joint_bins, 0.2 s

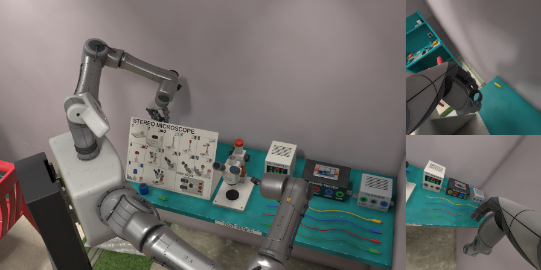R joints 40 82 -26 108 -104 69 -154, 584 -359 289, -1 1 -100, 99 17 -1, 69, tips 12 8 134, 26 94 136, 7 94 135, -11 44 71. L joints 93 86 -108 110 -100 91 -17, 482 466 203, 19 1 -98, 48 -87 9, 29, tips 15 -26 134, 25 -71 135, 7 -72 135, -11 -46 60. Torso joints 738. Base. Camera -55 -1056 1362, 34 70 -62, 87 -48 -7

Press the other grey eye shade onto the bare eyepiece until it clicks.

128 128 128 128 128 128 128 171 128 128 128 128 128 128 128 128 128 128 128 128 145 129 133 134 144 144 149 36 128 128 128 128 128 128 128 128 128 128 128 128 128 128 128 128
